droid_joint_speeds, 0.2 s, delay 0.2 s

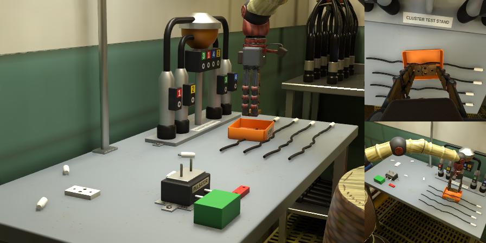R joints 46 56 8 47 0 68 -56, 594 -583 965, -1 0 -100, 18 -98 0, 63. Torso joints 251. Base. Camera -12 839 1259, 50 -84 -22, -86 -51 1

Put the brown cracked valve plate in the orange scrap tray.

[-0.01, 0.01, 0.12, 0.09, 0.04, -0.26, -0.01, 0.59, 0.000, 0.000, 0.000, 0.00]
